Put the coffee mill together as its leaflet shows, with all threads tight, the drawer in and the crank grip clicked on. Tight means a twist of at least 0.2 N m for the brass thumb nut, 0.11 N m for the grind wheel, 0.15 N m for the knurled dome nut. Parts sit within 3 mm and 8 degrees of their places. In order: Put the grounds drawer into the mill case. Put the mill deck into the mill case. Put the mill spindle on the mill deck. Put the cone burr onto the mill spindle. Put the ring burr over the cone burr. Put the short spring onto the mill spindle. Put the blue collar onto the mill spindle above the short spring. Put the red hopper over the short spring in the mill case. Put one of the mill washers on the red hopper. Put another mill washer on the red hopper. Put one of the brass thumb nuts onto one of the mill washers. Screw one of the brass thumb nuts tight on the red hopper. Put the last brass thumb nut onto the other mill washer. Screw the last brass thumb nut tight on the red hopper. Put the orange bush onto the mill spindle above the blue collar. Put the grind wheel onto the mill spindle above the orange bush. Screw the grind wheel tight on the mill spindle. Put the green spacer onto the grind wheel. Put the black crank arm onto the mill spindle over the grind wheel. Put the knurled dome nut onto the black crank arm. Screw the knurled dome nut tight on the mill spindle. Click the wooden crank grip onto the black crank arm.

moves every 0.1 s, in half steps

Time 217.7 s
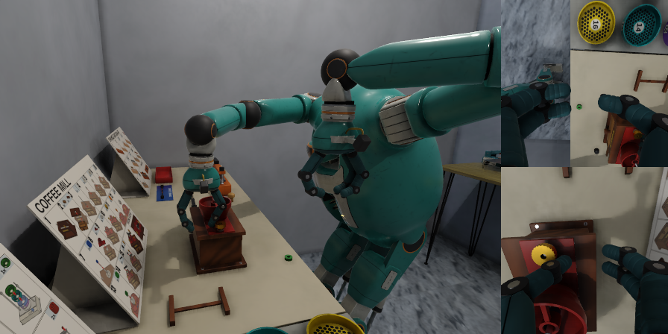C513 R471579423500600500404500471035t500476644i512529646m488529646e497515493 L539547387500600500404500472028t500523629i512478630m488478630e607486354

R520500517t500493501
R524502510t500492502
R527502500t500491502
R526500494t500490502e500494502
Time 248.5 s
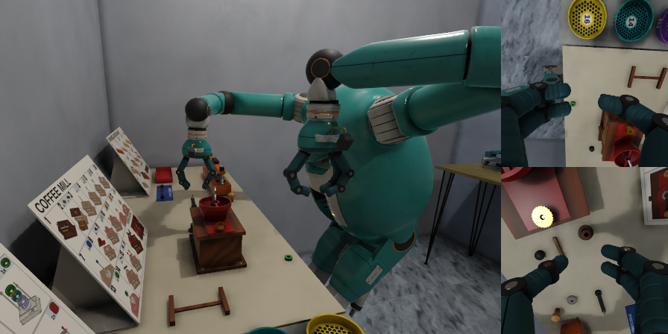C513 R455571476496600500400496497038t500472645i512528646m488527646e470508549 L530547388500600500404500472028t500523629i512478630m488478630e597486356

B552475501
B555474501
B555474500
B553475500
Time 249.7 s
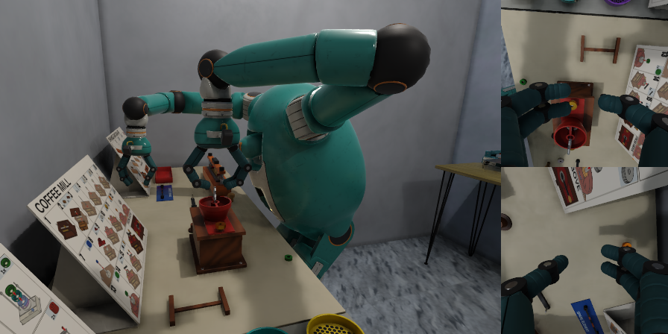C513 R409570483496600500400496496038t500472645i512528646m488527646e423508557 L483547396500600500404500471028t500523629i512478630m488478630e551486363

hold
hold
hold
R482510508
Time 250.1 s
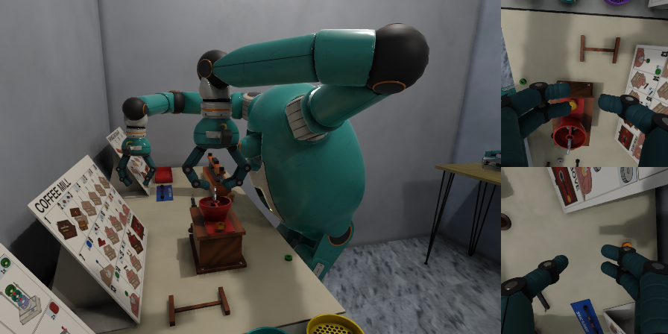C513 R408571483497600500400497496038t500472645i512528646m488527646e423508557 L483547396500600500404500471028t500523629i512478630m488478630e551486363

R457522516
R434536525
R419542530500498500500
R412546532
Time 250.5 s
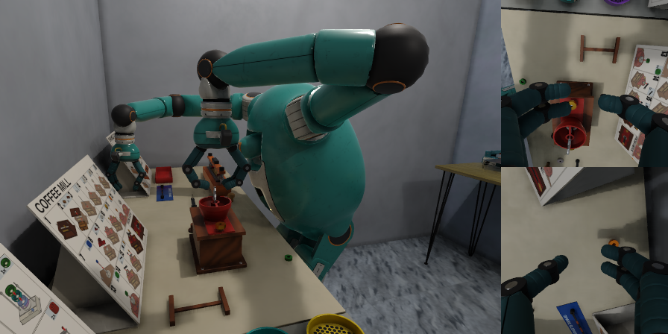C513 R395578488497600500400497496038t500472645i512527646m488527646e423512558 L483547396500600500404500471028t500523629i512478630m488478630e550486363

R414548533500498500500
R434554525
R455558516
R477550509
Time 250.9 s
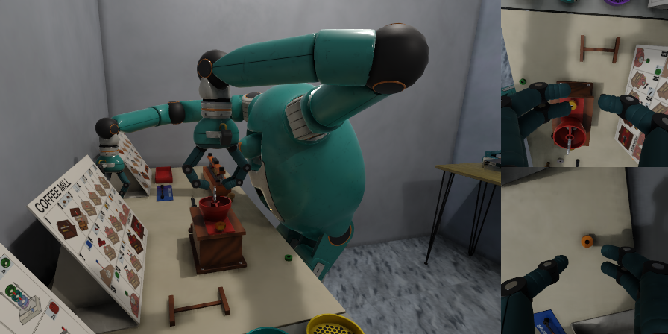C513 R381588493498600500400498495038t500472645i512527646m488527646e423519555 L483547396500600500404500471028t500523629i512478630m488478630e550486363

R491538502
R500522500
Re499496498
R500500500
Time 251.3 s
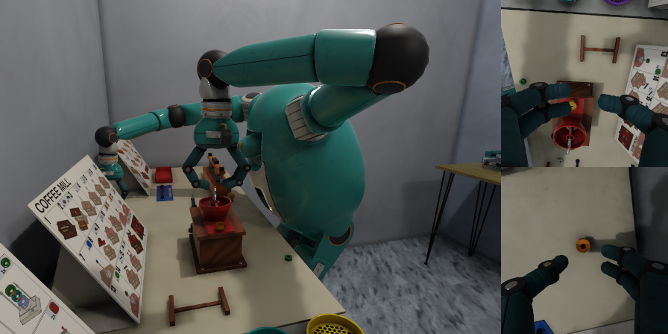C513 R380595494497600500400497495038t500472645i512527646m488527646e424522554 L483547396500600500404500471028t500523629i512478630m488478630e551486363

hold
R500504498
R503524497502498500500
R505546495
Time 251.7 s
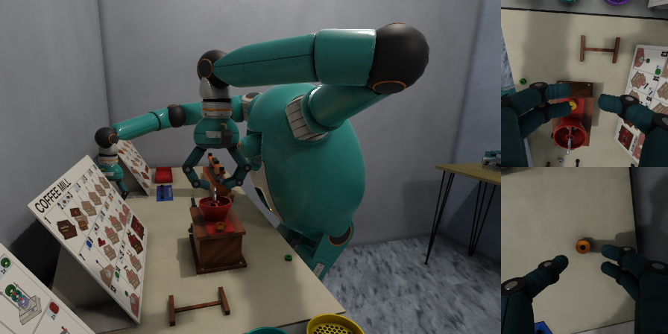C513 R379595494497600500400497495038t500472645i512527646m488527646e424522553 L483547396500600500404500471028t500523629i512478630m488478630e550486363

R505550495500498500500
R500542498
R500524500
hold
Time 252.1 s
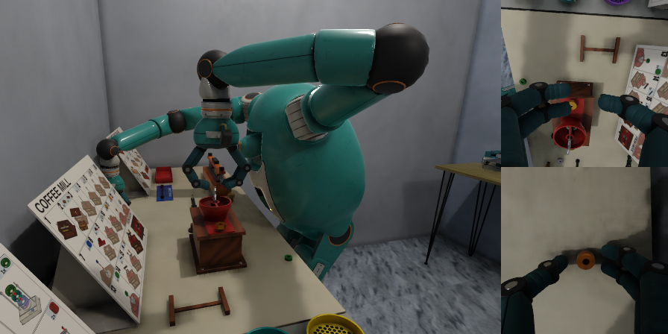C513 R380606493497600501400497493038t500472645i512527646m488527646e425527551 L483547396500600500404500471028t500523629i512478630m488478630e550486363

hold
hold
Rt500503500i500497500m500496500
Rt500504500i500496500
Ri500496500m500496500
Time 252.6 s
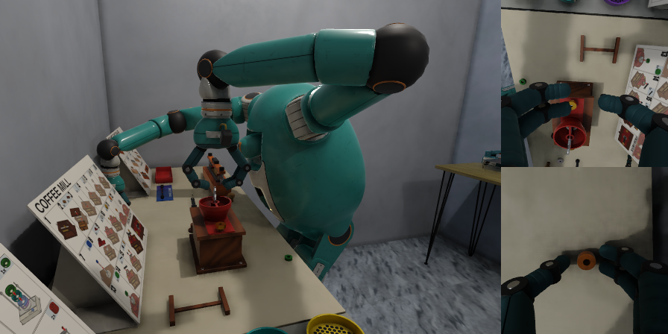C513 R380605493497600500400497493033t500475645i512525646m488524646e425527551 L483547396500600500404500471028t500523629i512478630m488478630e550486363

Rt500504500i500496500m500496500
Rt500504500i500496500m500496500
Rt500504500i500496500m500496500
Rt500504500i500496500m500496500
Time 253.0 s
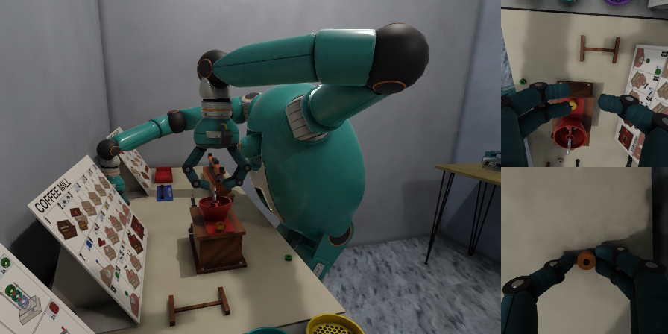C513 R380605493497600500400497493023t500479645i512520646m488520646e425527551 L483547396500600500404500471028t500523629i512478630m488478630e550486363

Rt500504500i500496500m500496500
Rt500504500i500496500m500496500
Rt500504500i500496500m500496500
Rt500504500i500496500m500496500
Rt500499500i500496500m500501500
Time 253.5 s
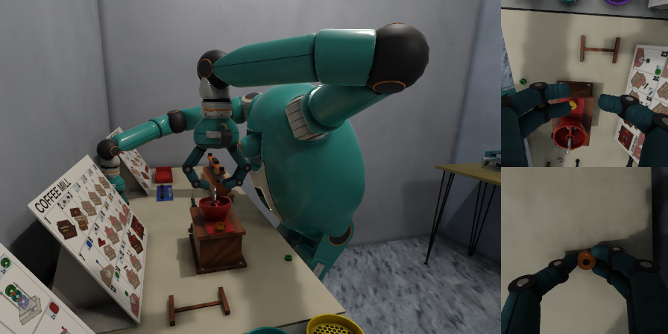C513 R380605493497600500400497493015t500484645i512516646m488516647e425527551 L483547396500600500404500471028t500523629i512478630m488478630e550486363

Rt500501500i500499500m500499500
Rt500505498i500498499m500496499
R500496500i500499499m500496499
R500470500t500504499m500498499
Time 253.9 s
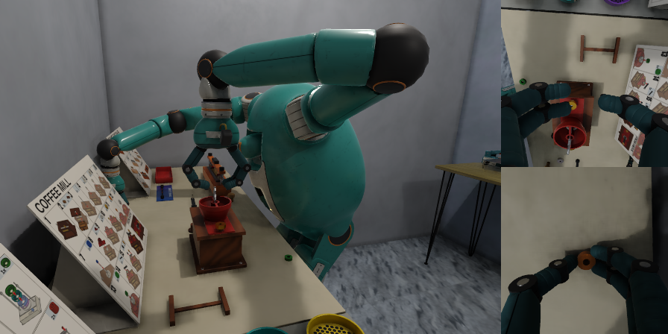C513 R380605493497600501400497493014t500484645i512515646m488515647e425527551 L483547396500600500404500471028t500523629i512478630m488478630e550486363

R503438497i500498499m500497499
R515410487t500503499
R528394478500498500500t500504499i500497499m500496499e494440509
R544396463500496500500t500505498e494438499
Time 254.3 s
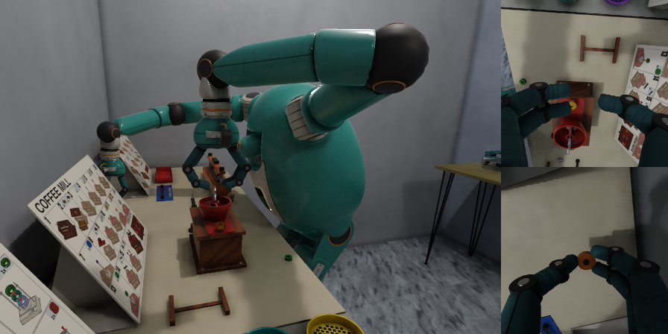C513 R383587490496600500400496493014t500484645i512515646m488516647e423517554 L483547396500600500404500471028t500523629i512478630m488478630e550486363

R562408449500494500500i500496499m500495499
R575422438500492498500t500506498m500495498
R581430431500492498500
R583440430500492500500i500496499
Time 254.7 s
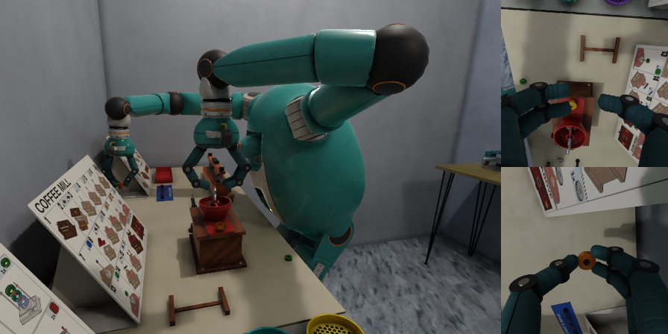C513 R399569478497600500401497488013t500485645i512515646m488515646e423508549 L483547396500600500404500471028t500523629i512478630m488478630e550486363

R585440430500492500500
R585440430500492498500e510462443
R583440430500492498500
R583442432500492500500
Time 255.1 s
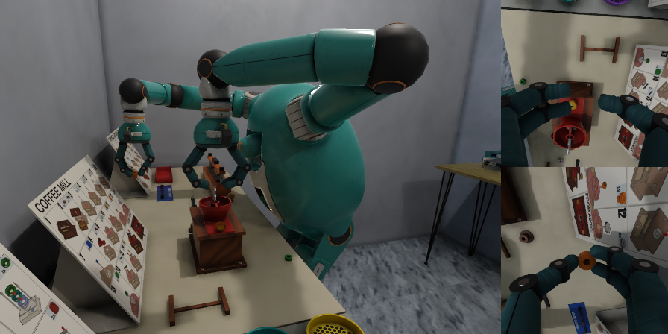C513 R417556462496600500402496481013t500485645i512515646m488515646e425500537 L483547396500600500404500471028t500523629i512478630m488478630e551486363

R575450438500492500500
R557460452498494500500
R539472466
R518486484500498498500
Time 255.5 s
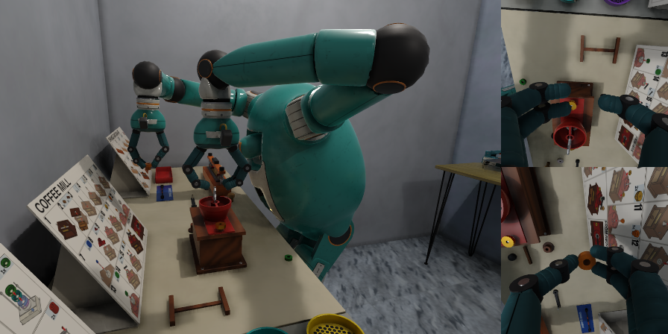C513 R430547452496600499403496478013t500485645i512515646m488515646e428496527 L483547396500600500404500471028t500523629i512478630m488478630e550486363

hold
R500500500
hold
B499500500
B490500500
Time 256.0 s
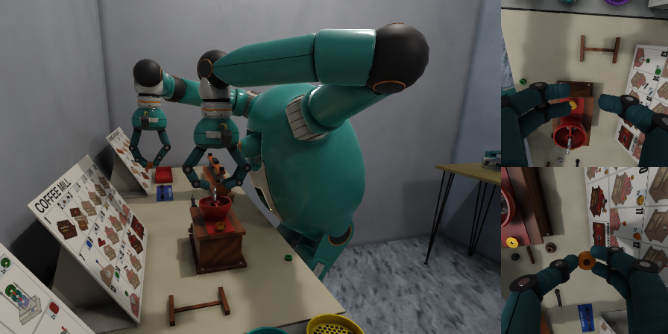C513 R431546451497600500403497477013t500485645i512515646m488515646e429496526 L483547396500600500404500471028t500523629i512478630m488478630e551486363

B475500500
R506496501500500502500 B460500500
R512494503 B451500499
B449500499
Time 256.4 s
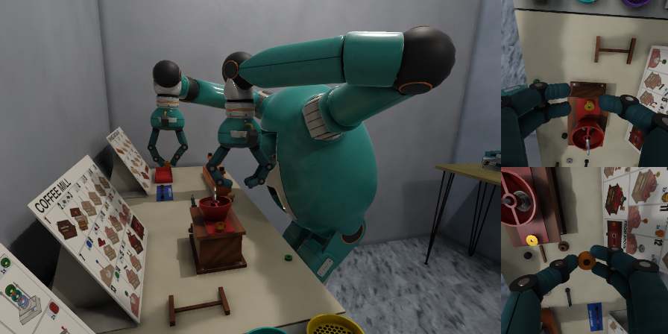C513 R446546455496600500403496477013t500485645i512515646m488515646e443495530 L497547400500600500404500471028t500523629i512478630m488478630e565486368

B454500500
B467500500
B484500500
hold
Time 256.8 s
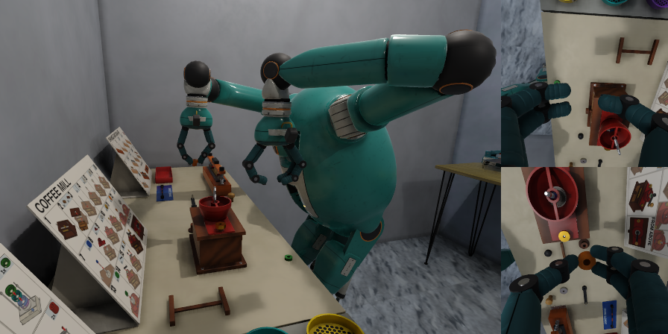C513 R461546460496600499403496477013t500485645i512515646m488515646e458496534 L513547405499600500404499472028t500523629i512478630m488478630e580486372

hold
hold
hold
hold
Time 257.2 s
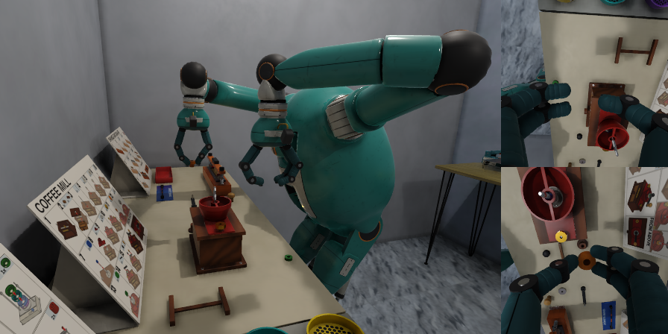C513 R459546459496600500403496477013t500485645i512515646m488515646e457496534 L511547405500600500404500472028t500523629i512478630m488478630e579486372

hold
hold
hold
hold
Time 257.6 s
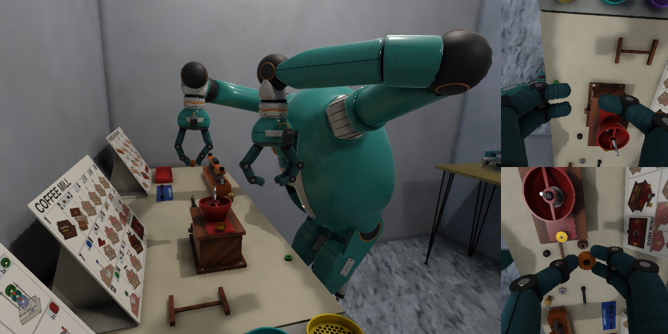C513 R459546459496600500403496477013t500485645i512515646m488515646e458496534 L511547405500600500404500472028t500523629i512478630m488478630e579486372

R526496479500498500500
R551496459500494500500
R574500442500492500500
R582508435500492498500
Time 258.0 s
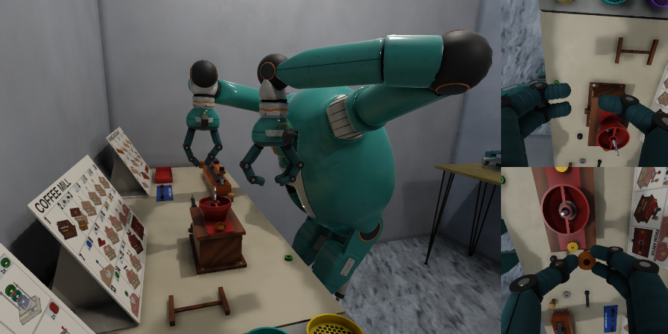C513 R467546454496600500403496474013t500485645i512515646m488515646e461495526 L511547405500600500404500472028t500523629i512478630m488478630e579486372

R556524454
R523538481500498500500
R505530497
hold
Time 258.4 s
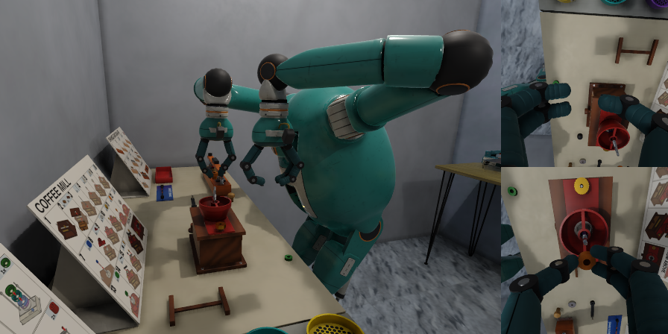C513 R477552446497600500404497471013t500485645i512515646m488515646e464498519 L511547405500600500404500472028t500523629i512478630m488478630e579486372

hold
hold
R500516492500500502500
R502532484501500504500
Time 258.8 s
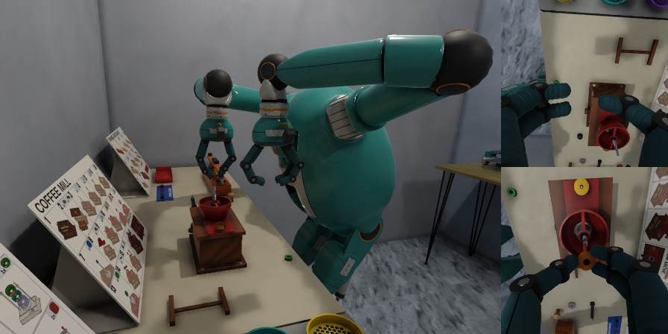C513 R477553445496600500404496471013t500485645i512515646m488515646e464499519 L511547405500600500404500472028t500523629i512478630m488478630e579486372

R503534486
R501526494e503504497
R500526500e500504500
R500528500e498514501
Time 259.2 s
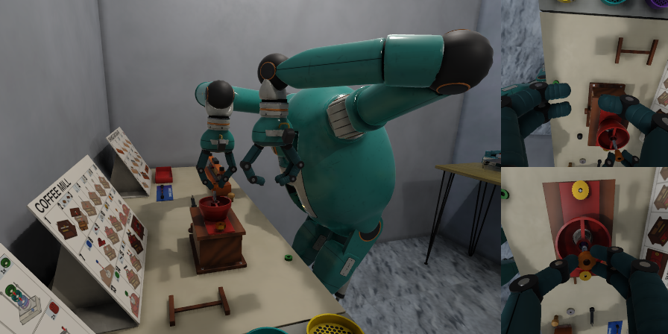C513 R477560443495600500404495471013t500485645i512515646m488515646e465501517 L511547405500600500404500472028t500523629i512478630m488478630e579486372

R502538500
R500542498
R500536500
R500526500
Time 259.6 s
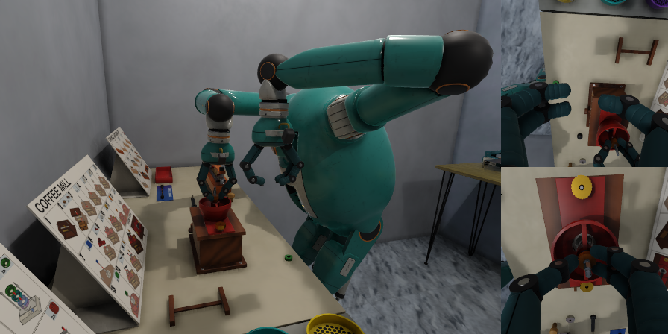C513 R477568443495600500404495471013t500485645i512515646m488515646e465506517 L511547405500600500404500472028t500523629i512478630m488478630e579486372

R500512500
R500504500
hold
hold
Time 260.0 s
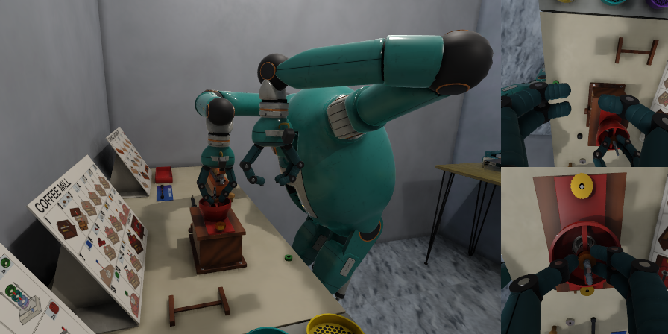C513 R478570443495600500404495471013t500485645i512515646m488515646e465507516 L511547405500600500404500472028t500523629i512478630m488478630e579486372

Rt500503499i500498499m500498499
R500498500t500499500i500499500m500499500
R500496500t500498500i500502500m500501500
R500492500t500497500i500503500m500503500
R500472502t500497500i500504500m500504500
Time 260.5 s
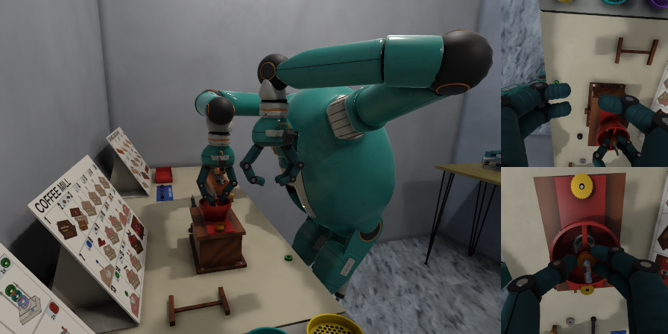C513 R478569443495600500404495471017t500482645i512516646m488517646e465507517 L511547405500600500404500472028t500523629i512478630m488478630e579486372

R499444506t500492500i500508500m500508500
R497420522t500491500i500509500m500509500
R495406544500500498500e484446541
R492420576t500496500i500504500e471454569
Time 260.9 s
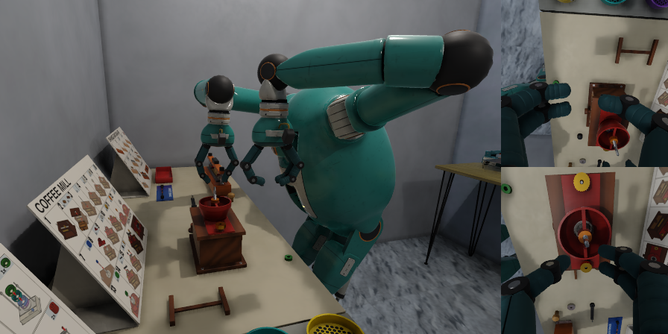C513 R477553448495600500404495471034t500474645i512525646m488526646e463498521 L511547404500600500404500472028t500523629i512478630m488478630e579486372

R488444602e465466594
R486470616500500498500
R485486622
R484500624
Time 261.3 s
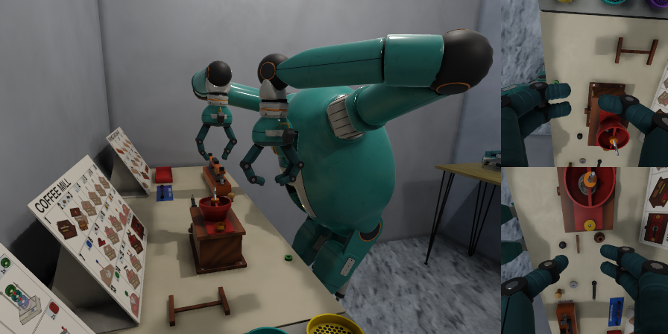C513 R474545469496600499404496471038t500472645i512526646m488527646e455494544 L511547405500600500404500472028t500523629i512478630m488478630e579486372

R484498624
R486498624501500496500
R486498624
R484498624
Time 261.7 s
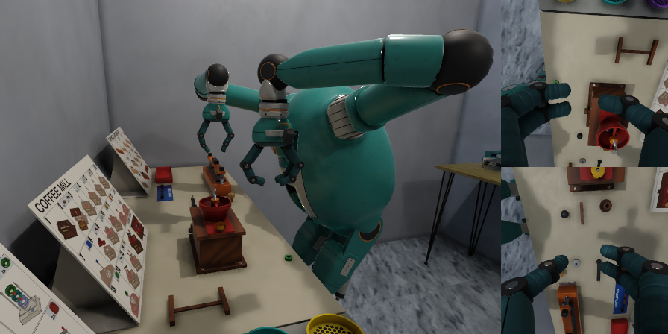C513 R471544496497600499404497471038t500472645i512527646m488527646e454495572 L511547405500600500404500472028t500523629i512478630m488478630e579486372

R485498622e535492628
R484498624503500497500
R484498624
R485496622
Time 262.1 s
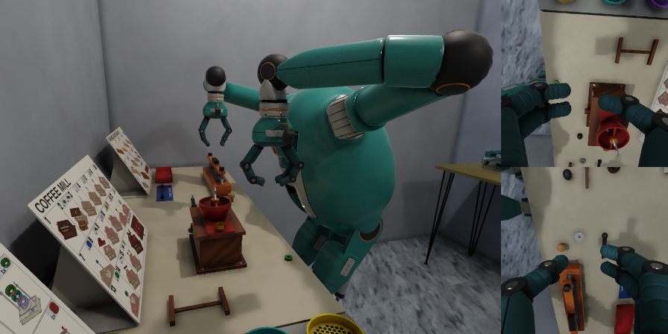C513 R467543526499600499404498471038t500472645i512527646m488527646e464494600 L511547405500600500404500472028t500523629i512478630m488478630e579486372

R487496620502500499500
R486498616
R487504606502500499500
R491518570
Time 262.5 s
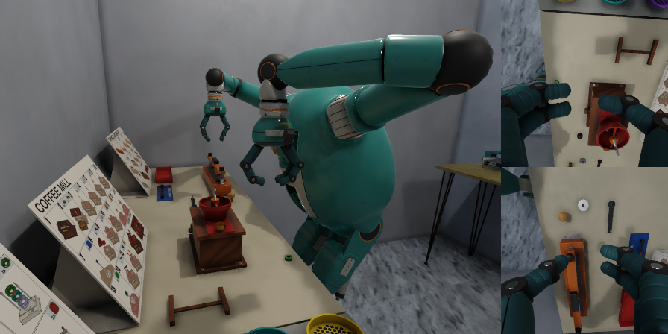C513 R464543551500600500404499471038t500472645i512527646m488527646e485491623 L511547405500600500404500472028t500523629i512478630m488478630e579486372

R496530534
R497522512
hold
hold
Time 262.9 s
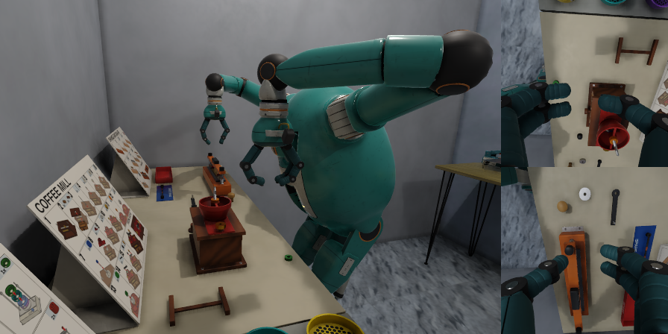C513 R464547555500600500404500471038t500472645i512527646m488527646e490491626 L511547405500600500404500472028t500523629i512478630m488478630e579486372

R500500498
B499497500
B497492500
B494487500
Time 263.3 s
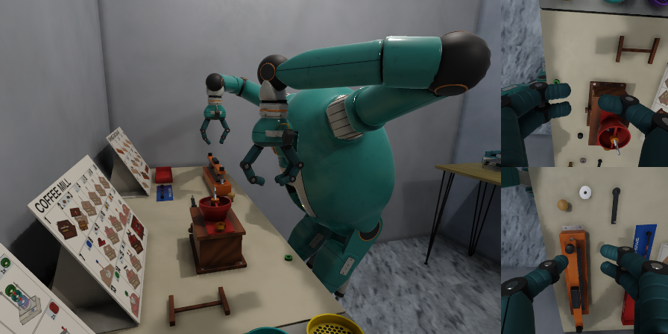C513 R464547556500600500404500471038t500472645i512527646m488527646e489491627 L511547406500600500404500472028t500523629i512478630m488478630e579486373

B491481500
B489476500
B488472500
B487469500
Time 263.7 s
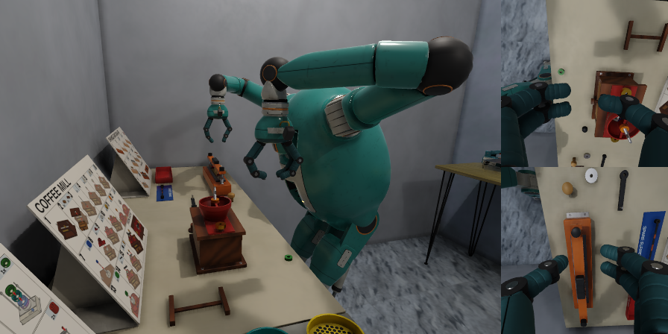C513 R465547569500600500404500471038t500472645i512527646m488527646e491491638 L513547419500600500404500472028t500523629i512478630m488478630e581486384

B485467500
B484466500
B484465500
B484464500
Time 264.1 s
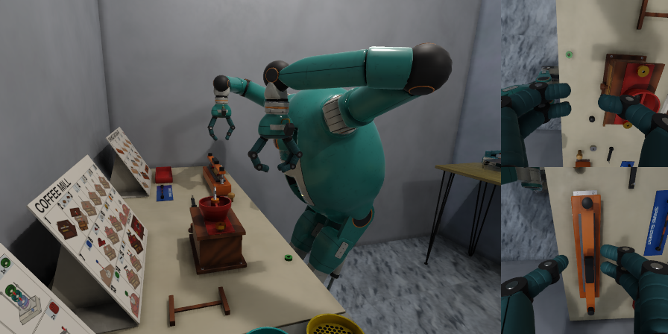C513 R468547586500600500404500471038t500472645i512527646m488527646e493491654 L516547435500600500404500472028t500523629i512478630m488478630e583486400

B485465500
B486467500
B486469500
B488473500
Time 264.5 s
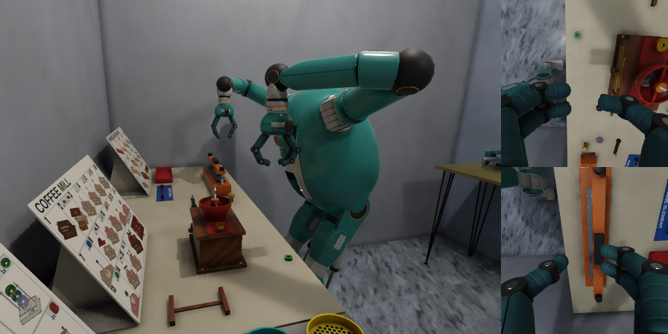C513 R470547601500600500404500471038t500472645i512527646m488527646e495491670 L517547451500600500404500472028t500523629i512478630m488478630e585486416

B490478500
B492483500
B494487500
B497492500
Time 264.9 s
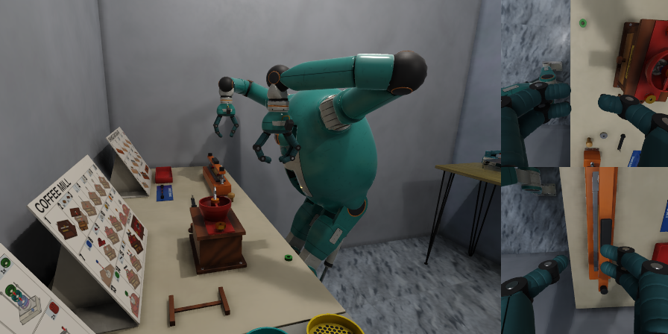C513 R471547609500600500404500471038t500472645i512527646m488527646e496491679 L519547458500600500404500472028t500523629i512478630m488478630e586486425

hold
hold
hold
hold
